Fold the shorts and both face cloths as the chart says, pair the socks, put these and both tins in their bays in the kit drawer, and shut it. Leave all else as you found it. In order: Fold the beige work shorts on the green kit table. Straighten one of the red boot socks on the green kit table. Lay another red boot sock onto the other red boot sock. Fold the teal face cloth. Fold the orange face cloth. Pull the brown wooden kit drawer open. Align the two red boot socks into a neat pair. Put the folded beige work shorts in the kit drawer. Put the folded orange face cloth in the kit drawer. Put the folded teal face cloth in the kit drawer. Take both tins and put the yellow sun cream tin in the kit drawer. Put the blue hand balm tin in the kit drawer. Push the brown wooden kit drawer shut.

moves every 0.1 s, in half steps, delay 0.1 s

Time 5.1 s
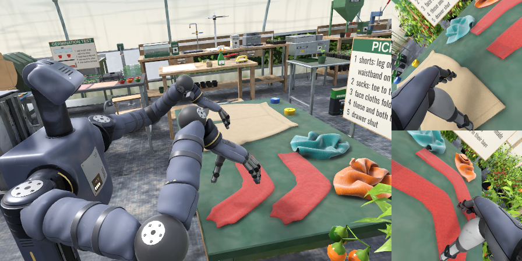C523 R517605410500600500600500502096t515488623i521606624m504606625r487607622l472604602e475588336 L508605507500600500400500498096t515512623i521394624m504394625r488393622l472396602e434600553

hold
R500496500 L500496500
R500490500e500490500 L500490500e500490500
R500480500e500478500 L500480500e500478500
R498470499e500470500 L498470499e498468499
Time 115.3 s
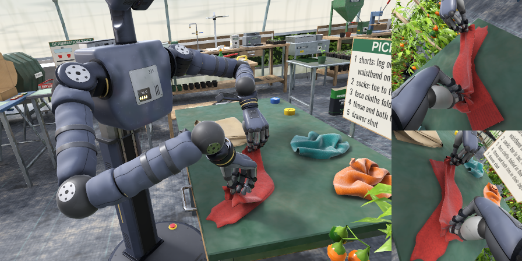C523 R515607398500600500571500571000t516539626i522552626m507552626r487547621l472549609e426583368 L537607456500600500486500599000t517457625i523447627m508449627r488453621l472451609e546556560

R491524504 L491522504
L496512503
R500504500
R500500500
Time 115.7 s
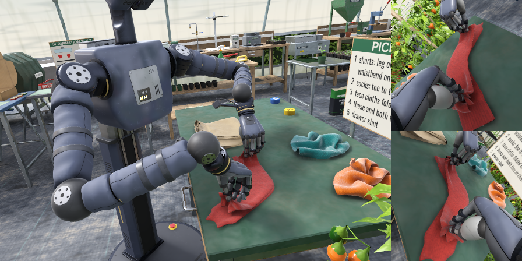C523 R512612399500600500571500571000t516539626i522552626m507552626r487547621l472549609e422585369 L535612457500600500486500599000t517457625i523447627m508449627r488453621l472451609e545558560

hold
L500502500
R500504500 L498504499
R497510501 L497510501
R496516503 L496516503
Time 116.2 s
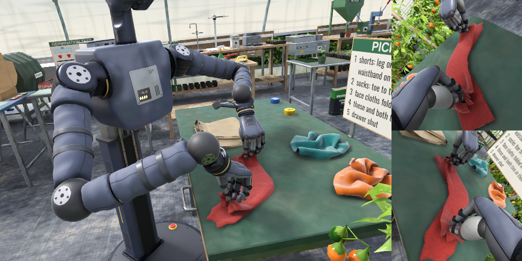C523 R512613399500600500571500571000t516539626i522552626m507552626r487547621l472549609e422586369 L535613457500600500486500599000t517457625i523447627m508449627r488453621l472451609e545559560

R496520503 L495520502
R495522502 L495522502
R495522502 L496520503
R497516501 L496516503
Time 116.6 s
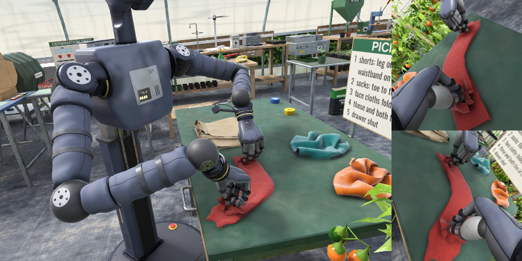C523 R511617399500600500571500571000t516539626i522552626m507552626r487547621l472549609e421587370 L534617457500600500486500599000t517457625i523447627m508449627r488453621l472451609e544560560

R497512501 L497512501
hold
L500504500
hold
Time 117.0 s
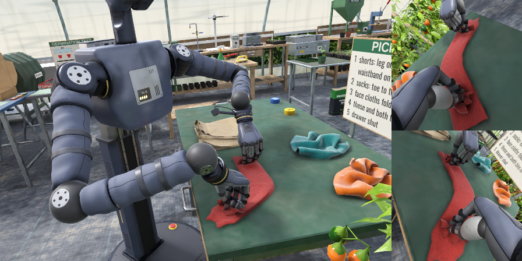C523 R511619399500600500571500571000t516539626i522552626m507552626r487547621l472549609e420588371 L533619458500600500486500599000t517457625i523447627m508449627r488453621l472451609e544561561

hold
R497500496t504543477i496476489l500501500 L499502502t504461478i495525488
R496500496t502528487i498489495m497497497r499509502l497508502 L499502506t501476488i497513494m497504496r499491502l497492502
R496500496t499496498i499512501m497517501r499522502l496522503 L498502508t499508499i499489501m496484500r499478503l497478503
R496500496t499473500i500528500m498529501r498534501l499531501 L498500508t498530500i498471499m499469499r499468502l500466500
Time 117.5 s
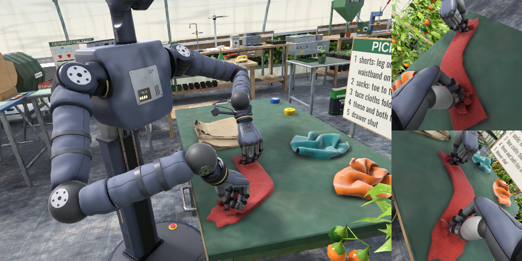C523 R510619399500600500571500571000t516539626i522553626m507552626r487549622l472551610e419588370 L533619458500600500486500599000t517457625i523446627m507448626r487451622l472449610e543561561

R496500496t500465500i499529499m499525500r501524500l503528498 L500500509t499535501i499471499m499471500r500471499
R496500496t500473500i499521498m499515499r502511499 L499500506t499528500i498478498r501483498
R496500496t500490499m499508499r502507498l502507498 L499500506t500511499i499492499m499493499r501493498l502494498
R494500495m500504499 L499500506l501497499
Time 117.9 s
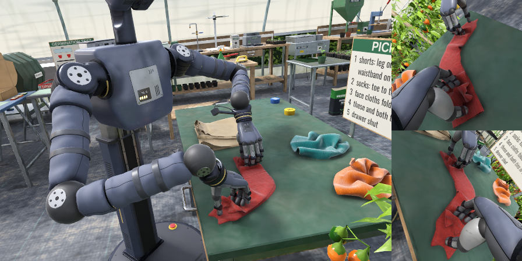C523 R509620398500600500571500571055t515511625i521582626m504580626r487580623l472584610e418588370 L533620460500600500486500599056t515488625i522417626m504418626r487417623l472416610e543560563

R494500495 L499498506m500499500
R496500496r500501500l500501500 L499498506
R496500496 L499500506
R496500496 L499500506
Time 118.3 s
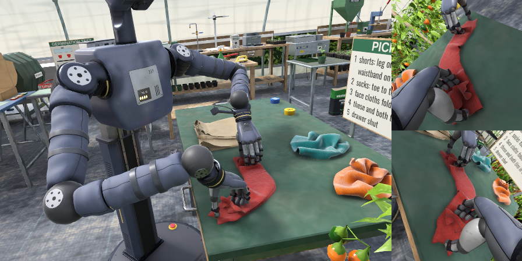C523 R508619397500600500571500571060t515509625i521585625m504584625r488585621l472587609e417587370 L533619461500600500486500599061t515491624i521415625m504415625r487415622l473413609e542559564

R494500495 L499500506
R493500496 L498500508
R495500497 L498500508
R496500496 L499500506
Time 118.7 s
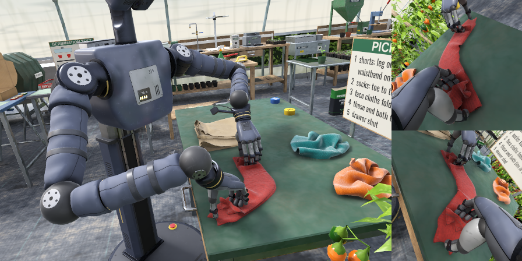C523 R507620396500600500571500571060t515509625i521585625m504584625r488585621l472587609e415587369 L533619463500600500486500599061t515491624i521415625m504415625r487415622l473413609e542558565

R496500496 L499500506
R496500496 L499500506
R496498496 L499498506
R497494496 L498496504
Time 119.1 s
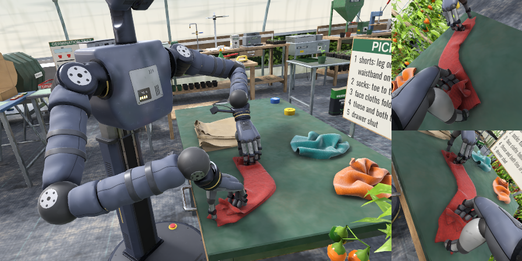C523 R506620395500600500571500571060t515509625i521585625m504584625r488585621l472587609e414587369 L533619464500600500486500599061t515491624i521415625m504415625r487415622l473413609e541558567

R497494496 L498494504
R499494497 L501494503
R498496499
L500498500
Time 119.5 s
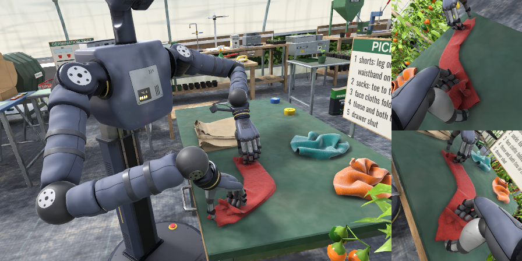C523 R506618394500600500571500571060t515509625i521585625m504584625r488585621l472587609e414586368 L532618465500600500486500599061t515491624i521415625m504415625r487415622l473413609e541557568

hold
hold
hold
R500504500501500498500 L499488502
R500506500 L500478504
